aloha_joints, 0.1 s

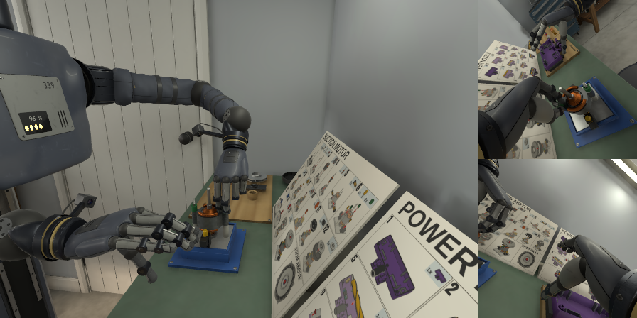R joints -30 12 -23 138 -50 -29 52, 413 -124 126, 76 11 -64, 65 -3 76, 96, tips 15 -12 123, 21 106 124, 4 106 125, -13 107 122, -28 104 102. L joints 84 45 -99 105 109 -46 -43, 463 80 108, 0 -4 -100, 2 100 -4, 4, tips 15 -38 124, 24 -56 125, 6 -57 125, -11 -43 56, -22 -42 50. Torso joints 750. Base. Camera 561 -421 372, -12 95 -28, 99 12 -1
[1.470, 0.790, -1.730, 1.830, 1.896, -0.810, -0.750, 0.04, 0.015, -0.038, 0.124, 0.024, -0.056, 0.125, 0.006, -0.057, 0.125, -0.011, -0.043, 0.056, -0.022, -0.042, 0.050, -0.520, 0.210, -0.396, 2.415, -0.874, -0.500, 0.900, 1.00, 0.015, -0.012, 0.123, 0.021, 0.106, 0.124, 0.004, 0.106, 0.125, -0.013, 0.107, 0.122, -0.028, 0.104, 0.102, 0.750, 0.000, 0.000, 0.000]

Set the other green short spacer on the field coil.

[1.469, 0.789, -1.730, 1.829, 1.896, -0.810, -0.750, 0.00, 0.015, -0.044, 0.122, 0.023, -0.053, 0.124, 0.006, -0.054, 0.124, -0.011, -0.043, 0.056, -0.021, -0.041, 0.051, -0.519, 0.211, -0.396, 2.415, -0.873, -0.501, 0.899, 1.00, 0.015, -0.012, 0.123, 0.021, 0.106, 0.124, 0.004, 0.106, 0.125, -0.013, 0.107, 0.122, -0.028, 0.104, 0.102, 0.750, 0.000, 0.000, 0.000]
